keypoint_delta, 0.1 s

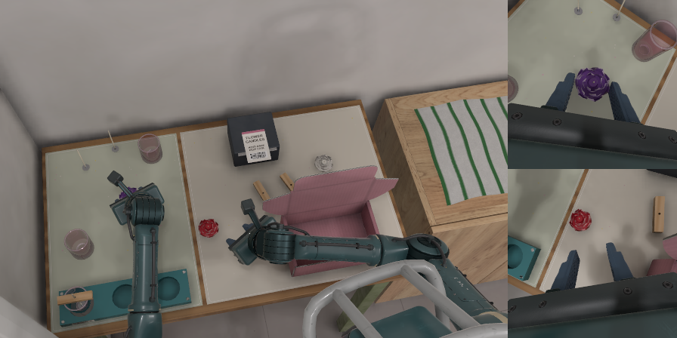R -5 1259 478, -38 83 41, 72 -1 70, 42. L -270 1279 582, -34 78 52, 84 1 54, 52. Base. Camera 1353, 2 89 46, 100 -2 0

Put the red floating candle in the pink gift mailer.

R501500499504500504498501497 L502500500496501497504501502 B500500500
